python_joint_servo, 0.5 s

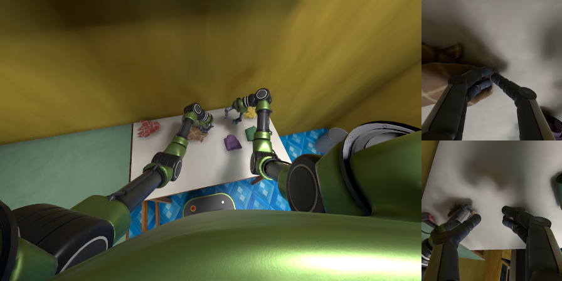R joints 18 19 84 60 -94 119, 587 -236 122, -5 39 -92, -54 -78 -31, 36, tips 0 -28 146, 12 26 146, -12 26 147. L joints -24 31 55 37 -70 108, 601 -81 19, 0 0 -100, 4 -100 0, 0, tips 0 7 145, 12 -8 147, -12 -7 146. Torso joints 647. Base. Head -11 63. Camera 97 -14 853, 44 -9 -89, -19 -98 0
right.servo_j([0.319, 0.336, 1.461, 1.041, -1.641, 2.084])
right.gripper.move(0.036)
right.move_thumb(0.000, -0.028, 0.146)
right.move_index(0.012, 0.026, 0.146)
right.move_middle(-0.012, 0.026, 0.147)
left.servo_j([-0.423, 0.540, 0.957, 0.654, -1.217, 1.887])
left.gripper.move(0.000)
left.move_thumb(0.000, 0.007, 0.145)
left.move_index(0.012, -0.008, 0.147)
left.move_middle(-0.012, -0.007, 0.146)
torso.move(0.647)
base.move(0.000, 0.000, 0.000)
head.move(-0.192, 1.098)

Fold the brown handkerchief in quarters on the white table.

right.gripper.move(0.037)
left.servo_j([-0.413, 0.514, 1.093, 0.635, -1.311, 1.949])
left.move_thumb(0.000, -0.006, 0.138)
left.move_index(0.012, 0.005, 0.142)
left.move_middle(-0.012, 0.002, 0.142)
head.move(-0.193, 1.098)
